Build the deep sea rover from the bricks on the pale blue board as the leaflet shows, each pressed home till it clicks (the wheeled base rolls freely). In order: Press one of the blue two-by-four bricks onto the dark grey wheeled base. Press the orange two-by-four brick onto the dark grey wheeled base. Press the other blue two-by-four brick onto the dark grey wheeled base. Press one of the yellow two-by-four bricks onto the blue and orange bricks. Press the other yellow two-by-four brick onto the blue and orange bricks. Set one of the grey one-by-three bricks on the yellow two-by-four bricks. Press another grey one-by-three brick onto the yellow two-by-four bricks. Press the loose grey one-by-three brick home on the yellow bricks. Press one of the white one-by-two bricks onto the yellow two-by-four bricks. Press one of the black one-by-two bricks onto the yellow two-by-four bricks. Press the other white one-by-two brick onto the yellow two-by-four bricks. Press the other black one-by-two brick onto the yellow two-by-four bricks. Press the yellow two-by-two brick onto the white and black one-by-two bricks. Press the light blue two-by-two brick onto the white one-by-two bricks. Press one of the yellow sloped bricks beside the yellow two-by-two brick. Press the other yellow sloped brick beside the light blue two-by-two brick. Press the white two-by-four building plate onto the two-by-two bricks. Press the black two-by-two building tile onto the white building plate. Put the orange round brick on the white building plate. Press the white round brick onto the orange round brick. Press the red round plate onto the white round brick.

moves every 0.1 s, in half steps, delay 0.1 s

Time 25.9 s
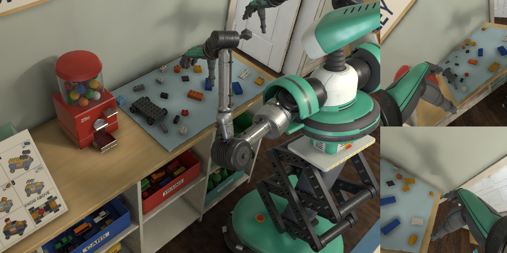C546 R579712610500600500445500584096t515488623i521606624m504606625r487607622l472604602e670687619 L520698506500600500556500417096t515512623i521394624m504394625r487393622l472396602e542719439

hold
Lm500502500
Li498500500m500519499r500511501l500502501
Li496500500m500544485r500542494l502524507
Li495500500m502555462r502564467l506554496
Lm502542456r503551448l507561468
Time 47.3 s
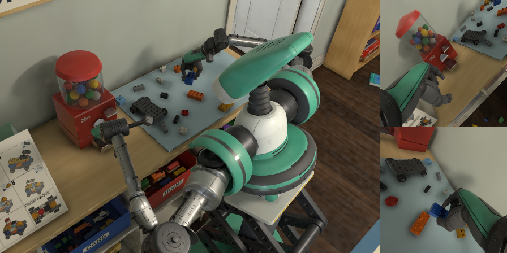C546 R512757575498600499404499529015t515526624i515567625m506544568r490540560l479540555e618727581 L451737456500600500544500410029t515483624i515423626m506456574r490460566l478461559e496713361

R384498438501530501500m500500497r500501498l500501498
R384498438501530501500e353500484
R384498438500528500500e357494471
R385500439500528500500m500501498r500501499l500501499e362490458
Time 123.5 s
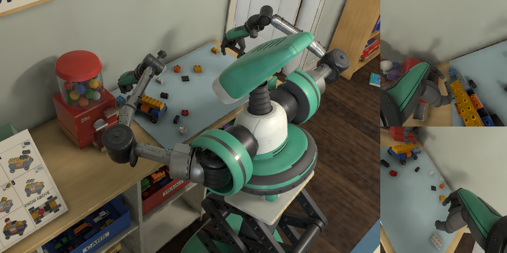C546 R556737590500600500406500534029t515516624i515577625m507543574r490540566l479539559e652725562 L456756543500600500590500457033t514486624i515421625m506456566r490458559l478460553e460724450

L513490515
L517490519t500495500i500505500
L519490521t500496500i500505500
L516490521t500496500i500505500
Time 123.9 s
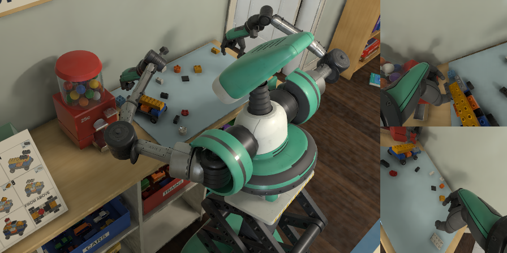C546 R556737590500600500406500534029t515516624i515577625m507543574r490540566l479539559e652725562 L459754545500600500590500457024t515480624i515426625m506457574r490460566l479461559e461724453

L516492521t500496500i500505500
L513496518t500496500i500505500
L512500513t500496500i500505500
L509502510t500495500i500505500
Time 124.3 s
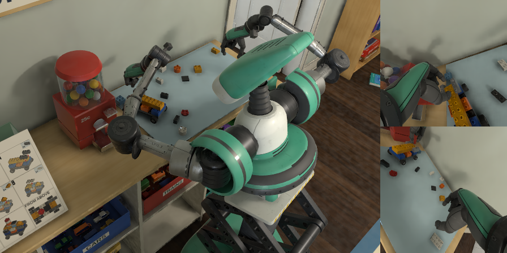C546 R556737590500600500406500534029t515516624i515577625m507543574r490540566l479539559e652725562 L462752550500600500590500457016t515475625i515433625m506457574r490460566l479461559e463723458

L508502509t500495500i500505500
L508504509t500495500i500505500
L508504509t500495500i501505500
L505502506t500495500i501506500
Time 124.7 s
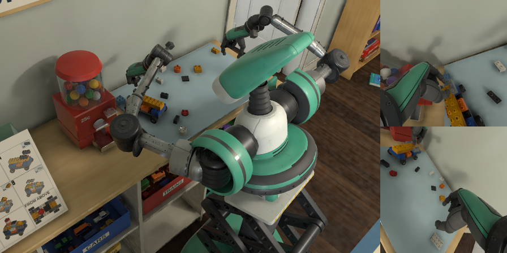C546 R556737590500600500406500534029t515516624i515577625m507543574r490540566l479539559e652725562 L464753552500600500590500457007t515469625i515439626m506456574r490460566l479461559e464723460

Lt500495500i501506500
Lt499495500i500506500
Lt499495500i500506500
L501500499t500495500
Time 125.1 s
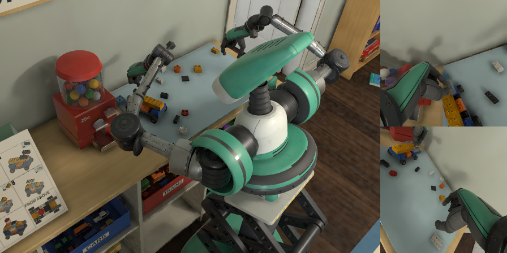C546 R556737590500600500406500534029t515516624i515577625m507543574r490540566l479539559e652725562 L464753552500600500590500457000t515464625i516445626m506456575r490460566l479461559e464723461

L503506497t500495500
L504514496t501495498i501506498e497500494
L503516497t502484494i503517493m500500497r500500498l500499499
L501512499t502480492i504521491r500500497l501500497
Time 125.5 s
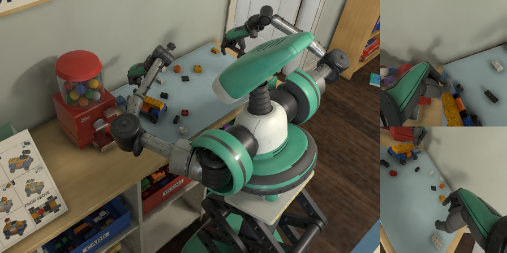C546 R556737590500600500406500534029t515516624i515577625m507543574r490540566l479539559e652725562 L465755552500600500590500457000t515460625i516448626m506456575r490460566l479461559e464723460

L501512499t501489496i501511496m500500497r500500497l501499497
L500510500t500497499i499503499m500500497r500500497
L500510500t501498499m500500497r500500497l501500498
L500510500m500500497r500500497l500500498
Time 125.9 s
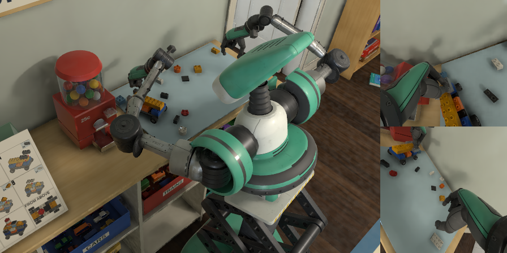C546 R556737590500600500406500534029t515516624i515577625m507543574r490540566l479539559e653724562 L465757552500600500590500457000t514459624i517449626m506456571r490460563l479460556e464724460

L501512499t502492496i502509496m500500498r500499498l500499499
L499514499t504478490i505523489l500499499
L499514499t506466481i508534478m500500498r500499499l500499499
Lt506467482i508535478m500500497r500499498l500499498
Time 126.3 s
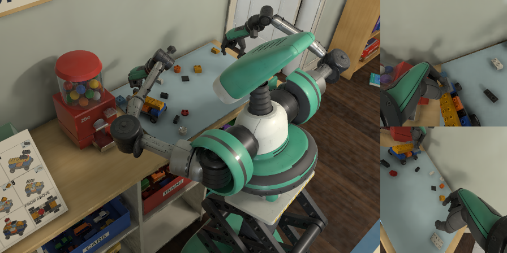C546 R556737590499600500406500534029t515516624i515577625m507543574r490540566l479539559e653724562 L465757552500600501590501457000t514458623i517449625m506456568r490459560l479460554e464725460

Lr500499497
Lm500499497l500499498
Lt509467482i508534478
Lr499499499
